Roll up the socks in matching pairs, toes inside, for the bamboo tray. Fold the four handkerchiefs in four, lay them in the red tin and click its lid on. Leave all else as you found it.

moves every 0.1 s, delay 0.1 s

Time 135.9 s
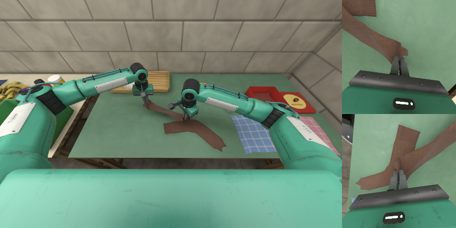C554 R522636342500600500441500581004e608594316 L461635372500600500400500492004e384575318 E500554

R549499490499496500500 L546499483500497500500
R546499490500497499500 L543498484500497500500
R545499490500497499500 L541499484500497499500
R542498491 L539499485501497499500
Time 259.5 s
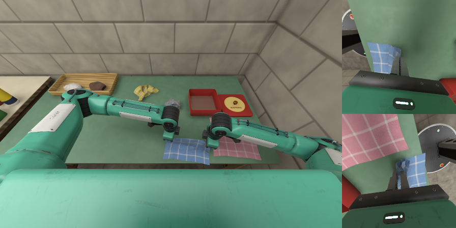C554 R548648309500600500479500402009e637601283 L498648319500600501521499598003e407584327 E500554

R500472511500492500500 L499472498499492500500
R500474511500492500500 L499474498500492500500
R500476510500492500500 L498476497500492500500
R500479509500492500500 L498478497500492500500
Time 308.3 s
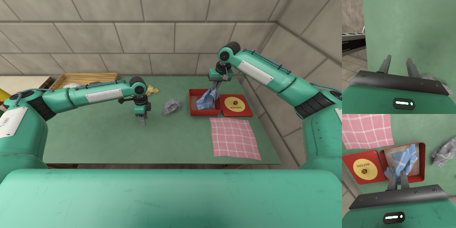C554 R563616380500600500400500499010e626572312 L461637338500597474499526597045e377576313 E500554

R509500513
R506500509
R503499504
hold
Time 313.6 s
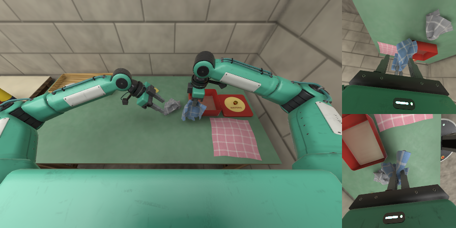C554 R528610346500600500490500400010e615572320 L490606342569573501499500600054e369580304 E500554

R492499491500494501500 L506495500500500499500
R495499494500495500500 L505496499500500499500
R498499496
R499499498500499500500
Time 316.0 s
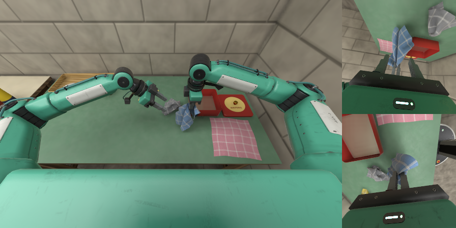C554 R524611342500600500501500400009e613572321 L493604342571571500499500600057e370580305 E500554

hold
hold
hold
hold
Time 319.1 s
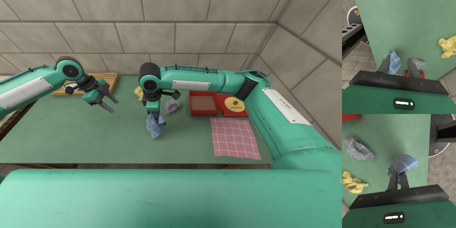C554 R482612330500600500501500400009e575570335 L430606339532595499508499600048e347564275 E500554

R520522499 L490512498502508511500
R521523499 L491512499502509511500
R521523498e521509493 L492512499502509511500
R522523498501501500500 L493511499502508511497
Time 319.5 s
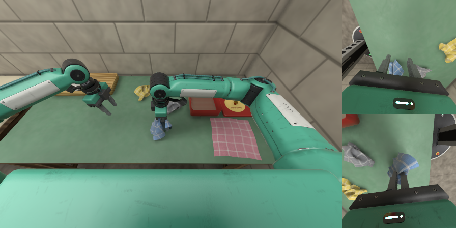C554 R490621330500600500501500400009e583575333 L425612339517599498521498598048e348564278 E500554

R521522499 L495510499502508510497
R520520499500500500500 L497510499502507509500
R520519499 L499510499501508505500
R521518498 L501509499500510502500
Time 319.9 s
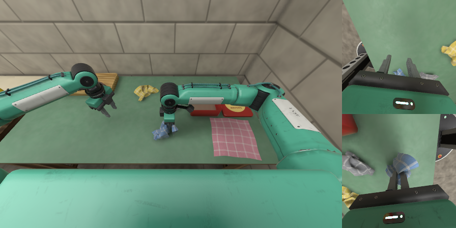C554 R498631329500600500501500400009e592579329 L422617339502600500532500595045e349566281 E500554

R522519498 L501509499500511500500
R523520498 L502509499501511500500
R524520499 L503509499501510500500
R525520499 L504509499500510500500
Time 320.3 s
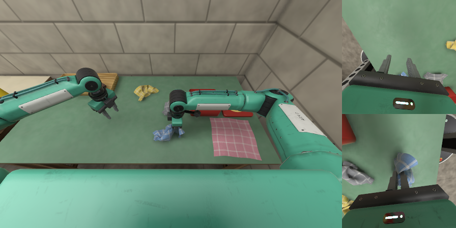C554 R507640329500600500501500400009e601583325 L422621339500600500546500589045e350567281 E500554

R526520499 L503509499500510500500e503502504
R525519499 L503509499500510500500e502499504
R523518499 L503508499500509500500e502500504
R521516499 L503507499500508500500e502504503
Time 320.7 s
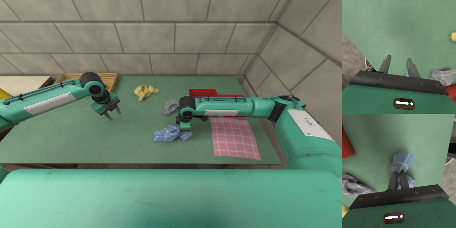C554 R518649329500600500501500400009e610586319 L423626339500600500559500581045e350568282 E500554

R519515499 L503507499500507500500
R517512498 L503506499501506500500
R513509499 L502504499501505500500
R510507499 L501502499500504500500
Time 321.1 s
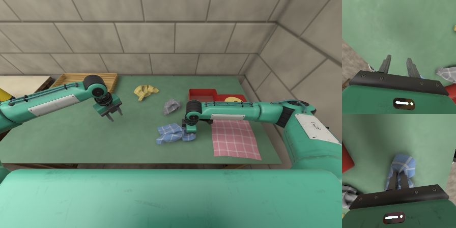C554 R525654329500600500501500400009e617587314 L424628339500600500566500575045e350569283 E500554

L501501499
R502501499
hold
hold
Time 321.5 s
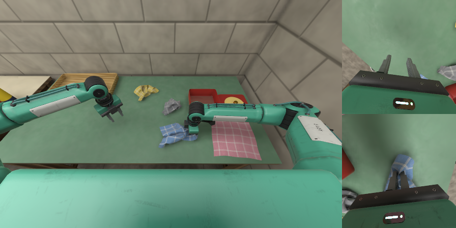C554 R528657329500600500501500400009e619587313 L424630339500600500570500572045e351569283 E500554

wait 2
R501497499500500500510 L503500499500501500500
R501495499500500500513 L505500499500502500500
R501494499 L507501499500502500500
R501493499500500500511 L508502500500503500500
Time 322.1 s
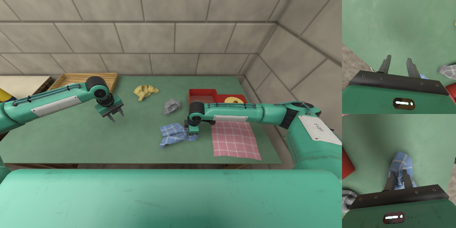C554 R528656329500600500501500400022e619587313 L425630339500600500571500570045e351570284 E500554

R502492499 L510502500500503500500
R502492499500500500511 L511502500501504500500
R501491499 L512502500501504501500
R500491498e500493503 L511502500500504501500
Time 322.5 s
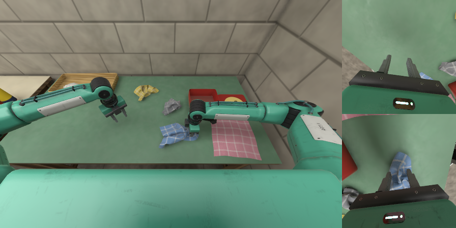C554 R528653329500600500501500400044e620586313 L429631340500600500575500567045e353571286 E500554

R500491497500501500500 L512502500499503500500
R499492497500503500500 L513502500499503499500
R497491497500506500500 L514502500499504499500
R496490496500508500500 L515502500499505499500
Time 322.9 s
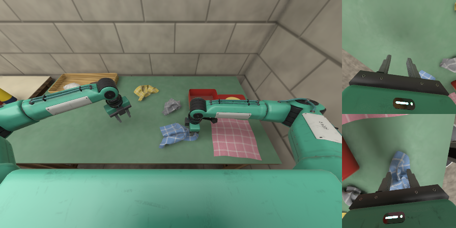C554 R528650328500600500498500400044e620583314 L434633340500600499578501563045e356573290 E500554

R495489495500510500500 L516503501499505499500
R493489494500511500500 L517503501499505499500
R492489494500513500500 L517503501498505499500
R491489493500515500500 L518502501498505499500
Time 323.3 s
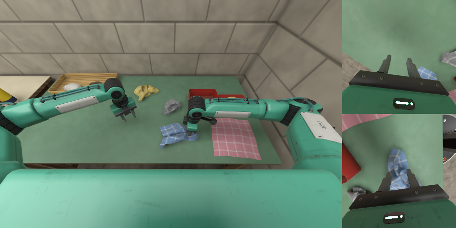C554 R525645326500600500483500402044e618584315 L441634341502600497582501557045e360575295 E500554

R490490493500516500500 L518502501499505499500
R490490493500517500500 L518503501499504499500
R490491493500518500500 L519503501498504499500
R489492492500517501500 L519503501498505499500
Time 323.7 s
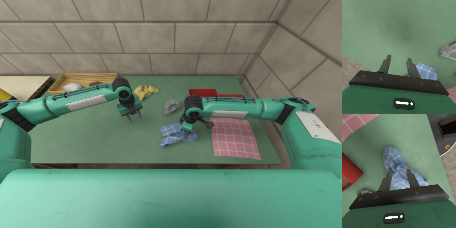C554 R521641324500600500459500409044e614585317 L448636342503600494586501551045e365577301 E500554

R489493493500517501500 L518503500499505499500
R489494493500517500500 L517503500499504499500e512503511
R489496493500516500500 L517503499499504499500e512502511
R489497494501515500500 L517503499499504499500
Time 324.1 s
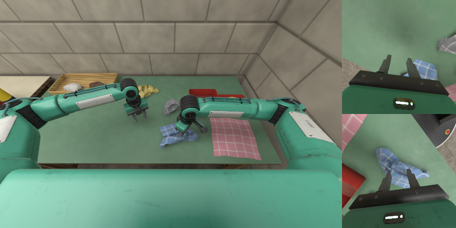C554 R516639321500600500438500422044e610587318 L456637342504600492589501545045e370579306 E500554

R490499495501515500500 L517503499499503499500
R489500495502515501500 L517503499499503499500
R488502494502515501500 L517504499499504500500
R487503494503516501500e487507503 L517504498499504500500
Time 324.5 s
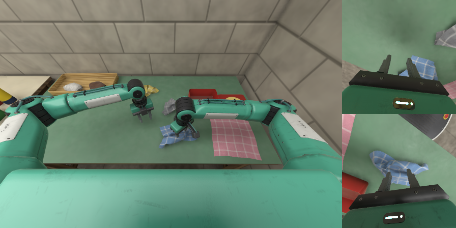C554 R512638319500600501424501435044e605591319 L462639342504599490591500541045e376581310 E500554

R486504495503517501500 L518504498499503500500
R485504495503517501500 L518504498500503499500
R485505495502517501500 L518505498500503499500
R485505495503518501500 L518505498499503500500
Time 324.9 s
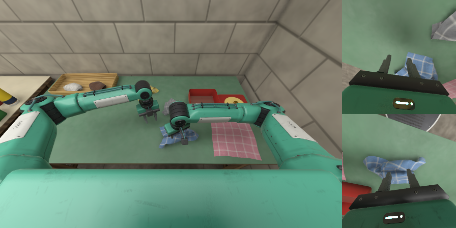C554 R505640317500600506409502459044e599595320 L470641342504599488593500536045e382583314 E500554

R485506495503518501500 L518504498499503500500
R484507494503517501500 L518504498499503499500
R484506495503517501500 L517505498500503499500
R485506495503516501500e482503504 L517505498500503500500
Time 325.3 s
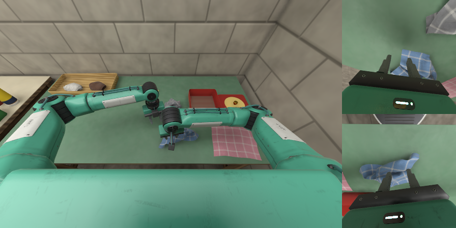C554 R499643315501600510401502484044e591601320 L478644342504599486595500532045e388586317 E500554

R487506496502515501500e484494508 L516504499500503500500
R487506496502515501500e484499505 L515503499499503500500
R487506496502514501500 L514503498
R489505495502512501500 L512503498500502500500
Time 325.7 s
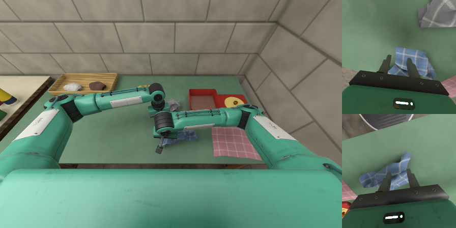C554 R493646314502599513400501507044e584601322 L484646342504599485596501528045e394587320 E500554

R491504496502511501500e488504500 L511503498
R492503497502509500500e490498503 L510502498500501499500
R493503498501507500500e492495504 L507501499500501499500
R495501498501505500500e494495504 L505500500500501500500
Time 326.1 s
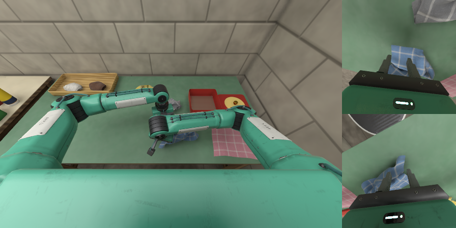C554 R489648313504599515402501522044e578604322 L489647341504599485597500526045e398589321 E500554

R498501498e498496503 L503500499
Re500498502 L502499499
hold
hold
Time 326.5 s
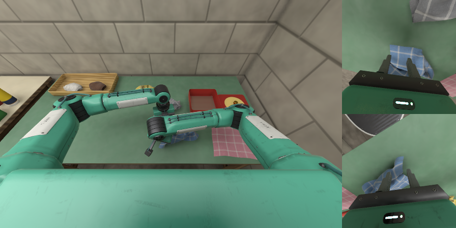C554 R488649312504599515403500525044e576602323 L490647341504599485597500525045e400589322 E500554

R501503498500502501500 L500504499
R502509497500504501500 L500509498500499500500
R503514495499506500500 L500514497500498500500
R503516494499506500500 L500517497501497500497
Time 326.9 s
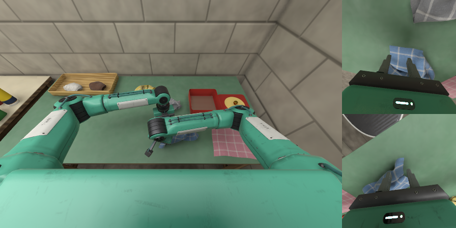C554 R488651312504599515404500529044e577604322 L490650341504599485597500526045e400590321 E500554

R504518494500507501500 L499518497501497500500
R504518495500507501500 L499517498501497500500
R503514496499505500500 L500514498501497500500
R502510496499504500500 L500511498
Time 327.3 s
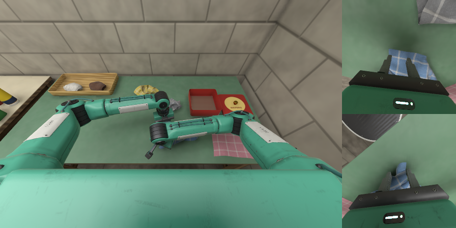C554 R489658310505599514407499537044e578609318 L489657341504599486596500530042e400594319 E500554

R501505497 L500505499
hold
hold
R500499500501500500497
R500500500501500500496 L500500499
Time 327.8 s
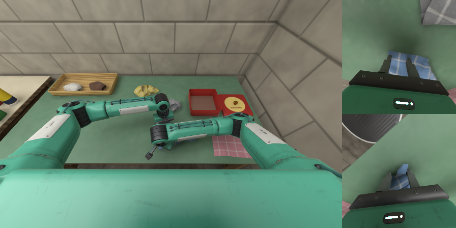C554 R490661309505599512408500540044e579611317 L489660340505599487595500531042e400595319 E500554

L500501499
R501502499 L500502499
R501502499500500501508 L501502499
R501502499 L501502498
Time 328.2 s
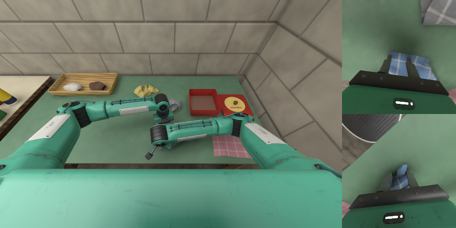C554 R490661309505599513408500540040e579611317 L489661340505599487595500531042e400595319 E500554

R500502500500500500500 L500503498
R500503500
hold
R500502500500500500495 L500503499499500500495
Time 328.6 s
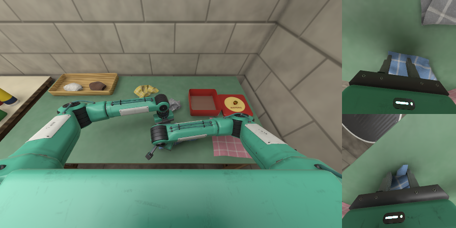C554 R490662310505599513408500540042e579611317 L489661341505599487595499531042e400596319 E500554

R499502500
R498502501500500501490 L500502498500500500492
R497502501
R496502502501500501490 L499502498500500500495
